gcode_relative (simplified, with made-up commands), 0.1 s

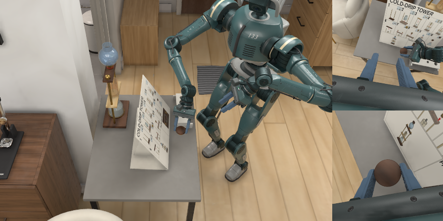R 523 47 93, 47 35 -81, 60 -80 0, 50. L 477 249 424, 53 -37 -77, -57 -82 0, 39. Base. Camera 1264 866 1450, -41 -53 -74, -80 60 2

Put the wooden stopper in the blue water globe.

T1 G91 G1 X6.6 Y-12.5 Z19.6 A0.0 B0.0 C-1.6 S40.3
